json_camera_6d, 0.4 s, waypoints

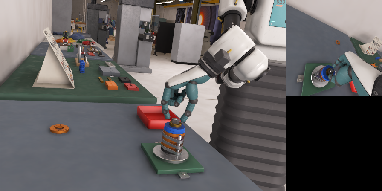R 84 51 693, -13 96 25, -95 -19 25, 14, tips 15 27 124, 15 67 126, 6 43 74, -10 40 66, -21 39 60. Base. Camera 333, 11 -96 -25
{"arm": {"position": [0.084, 0.051, 0.693], "rotation": [-0.286, 0.204, -0.936, -0.950, -0.188, 0.249], "gripper": 0.014, "thumb": [0.015, 0.027, 0.124], "index": [0.015, 0.067, 0.126], "middle": [0.006, 0.043, 0.074], "ring": [-0.010, 0.040, 0.066], "little": [-0.021, 0.039, 0.060]}, "base": [0.000, 0.000, 0.000]}

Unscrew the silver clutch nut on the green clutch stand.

{"arm": {"position": [0.082, 0.056, 0.694], "rotation": [-0.163, 0.228, -0.960, -0.979, -0.160, 0.128], "gripper": 0.000, "thumb": [0.016, 0.038, 0.121], "index": [0.017, 0.051, 0.122], "middle": [0.006, 0.043, 0.072], "ring": [-0.010, 0.040, 0.064], "little": [-0.021, 0.039, 0.058]}, "base": [0.000, 0.000, 0.000]}
